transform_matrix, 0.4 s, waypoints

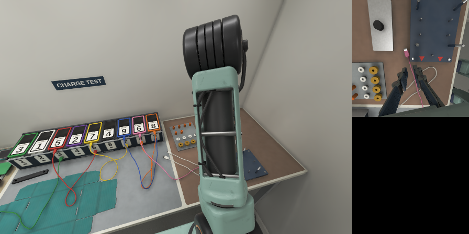R 378 -182 71, -1 0 -100, -96 -29 0, 20. Base. Camera 2 114 699, 73 -19 -65, -25 -97 0
matrix: 0.288 -0.958 -0.005 0.378 -0.958 -0.288 0.003 -0.182 -0.004 0.004 -1.000 0.071; gripper: 0.020
base: 0.000 0.000 0.000

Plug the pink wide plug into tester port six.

matrix: 0.297 -0.955 -0.004 0.373 -0.955 -0.297 0.002 -0.169 -0.003 0.003 -1.000 0.021; gripper: 0.017
